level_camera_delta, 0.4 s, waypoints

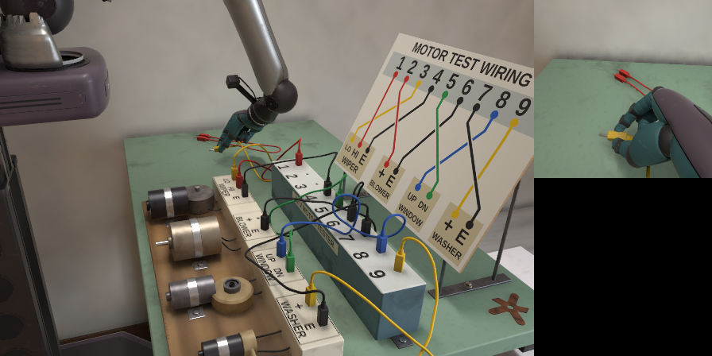R -112 444 1121, -58 81 -6, -10 0 100, 0, tips 14 39 124, 18 59 126, 6 44 63, -10 41 57, -21 41 52. Base. Camera 489, 0 43 90, 100 0 0

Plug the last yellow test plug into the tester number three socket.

R532403460504498461500t503519492i501477490m500501499r499501500l500501499 B500500500
